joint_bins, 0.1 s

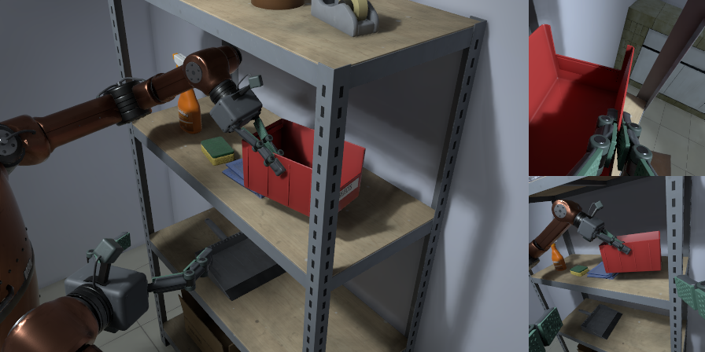R joints 48 45 -8 107 -76 63 -31, 538 -43 1264, 25 94 -22, 97 -23 9, 138. L joints 50 74 -14 94 -91 70 -5, 672 318 1201, 67 -39 -64, -51 -86 -1, 3. Torso joints 392. Camera 785 -682 1842, -12 82 -55, 99 14 0

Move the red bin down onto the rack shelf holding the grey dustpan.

128 128 128 128 128 128 128 255 120 132 136 142 132 128 133 0 128
